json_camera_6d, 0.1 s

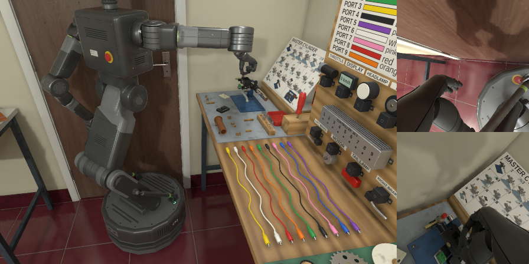R 266 -316 1439, 3 84 54, 83 -32 45, 0, tips 17 39 106, 19 51 108, 7 44 69, -10 40 62, -22 39 57. L -600 129 1579, 38 92 10, 71 -22 -67, 96, tips 15 12 123, 21 -106 124, 4 -106 125, -13 -107 122, -28 -104 102. Base. Camera 1484, 0 -84 -54
{"right": {"position": [0.266, -0.316, 1.439], "rotation": [-0.553, -0.438, 0.709, 0.833, -0.317, 0.455], "gripper": 0.000, "thumb": [0.017, 0.039, 0.106], "index": [0.019, 0.051, 0.108], "middle": [0.007, 0.044, 0.069], "ring": [-0.010, 0.040, 0.062], "little": [-0.022, 0.039, 0.057]}, "left": {"position": [-0.600, 0.129, 1.579], "rotation": [0.596, -0.327, 0.734, 0.706, -0.221, -0.672], "gripper": 0.096, "thumb": [0.015, 0.012, 0.123], "index": [0.021, -0.106, 0.124], "middle": [0.004, -0.106, 0.125], "ring": [-0.013, -0.107, 0.122], "little": [-0.028, -0.104, 0.102]}, "base": [0.000, 0.000, 0.000]}

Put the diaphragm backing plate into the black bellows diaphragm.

{"right": {"position": [0.230, -0.311, 1.447], "rotation": [-0.557, -0.435, 0.708, 0.830, -0.316, 0.459], "gripper": 0.005, "thumb": [0.017, 0.031, 0.106], "index": [0.018, 0.062, 0.108], "middle": [0.007, 0.044, 0.073], "ring": [-0.010, 0.040, 0.064], "little": [-0.021, 0.039, 0.059]}, "left": {"position": [-0.600, 0.129, 1.579], "rotation": [0.596, -0.328, 0.733, 0.706, -0.222, -0.673], "gripper": 0.096, "thumb": [0.015, 0.012, 0.123], "index": [0.021, -0.106, 0.124], "middle": [0.004, -0.106, 0.125], "ring": [-0.013, -0.107, 0.122], "little": [-0.028, -0.104, 0.102]}, "base": [0.000, 0.000, 0.000]}
